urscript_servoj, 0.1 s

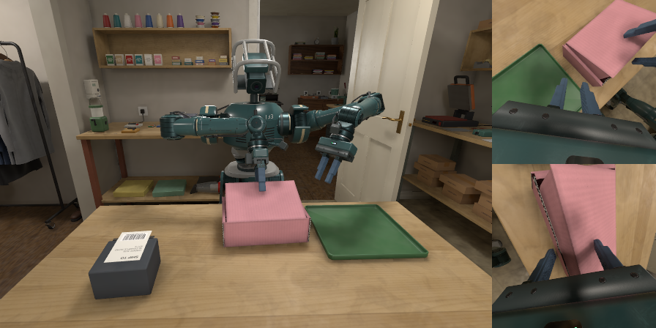R joints 99 19 -89 101 -106 87 -10, 495 -9 955, 43 3 -90, 90 4 43, 73. L joints 124 51 -118 99 -63 55 -13, 528 184 1002, 32 -42 -85, -80 -61 0, 26. Torso joints 304. Base. Camera 1244 -84 1303, -94 4 -33, 4 100 0
servoj([1.7354, 0.3267, -1.5579, 1.7622, -1.8462, 1.5168, -0.1750]) # right
rq_move(86) # right
servoj([2.1657, 0.8977, -2.0544, 1.7364, -1.1017, 0.9684, -0.2196]) # left
rq_move(194) # left
set_torso([0.304])
set_base([0.000, 0.000, 0.0000])

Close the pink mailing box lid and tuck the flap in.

servoj([1.7215, 0.3314, -1.5606, 1.7811, -1.8357, 1.5200, -0.1614]) # right
rq_move(83) # right
set_base([0.000, 0.000, 0.0004])
